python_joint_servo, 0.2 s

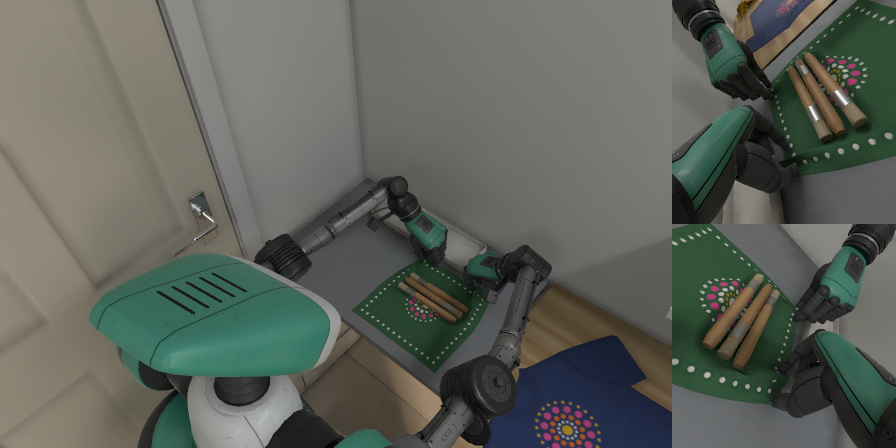R joints 82 3 -59 27 91 -69 -76, 666 -18 16, 8 1 -100, 7 100 2, 15, tips 14 25 125, 15 66 126, 6 44 74, -10 40 66, -21 39 59. L joints 73 10 -26 34 65 -83 -83, 664 131 16, 7 -2 -100, -6 100 -2, 12, tips 15 -27 125, 15 -64 126, 7 -44 74, -10 -40 66, -22 -39 59. Torso joints 196. Base. Camera -55 -398 1090, 44 54 -72, 70 -71 -10
right.servo_j([1.429, 0.058, -1.033, 0.468, 1.591, -1.206, -1.328])
right.gripper.move(0.015)
right.move_thumb(0.014, 0.025, 0.125)
right.move_index(0.015, 0.066, 0.126)
right.move_middle(0.006, 0.044, 0.074)
right.move_ring(-0.010, 0.040, 0.066)
right.move_little(-0.021, 0.039, 0.059)
left.servo_j([1.273, 0.177, -0.461, 0.600, 1.137, -1.456, -1.447])
left.gripper.move(0.012)
left.move_thumb(0.015, -0.027, 0.125)
left.move_index(0.015, -0.064, 0.126)
left.move_middle(0.007, -0.044, 0.074)
left.move_ring(-0.010, -0.040, 0.066)
left.move_little(-0.022, -0.039, 0.059)
torso.move(0.196)
base.move(0.000, 0.000, 0.000)

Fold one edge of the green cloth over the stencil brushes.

right.servo_j([1.437, 0.026, -1.023, 0.406, 1.599, -1.202, -1.360])
right.gripper.move(0.006)
right.move_thumb(0.015, 0.032, 0.125)
right.move_index(0.015, 0.060, 0.126)
right.move_ring(-0.010, 0.041, 0.065)
right.move_little(-0.022, 0.040, 0.059)
left.servo_j([1.264, 0.173, -0.454, 0.600, 1.143, -1.445, -1.454])
left.gripper.move(0.005)
left.move_thumb(0.015, -0.032, 0.125)
left.move_index(0.015, -0.059, 0.126)
left.move_middle(0.007, -0.043, 0.073)
left.move_little(-0.021, -0.039, 0.059)
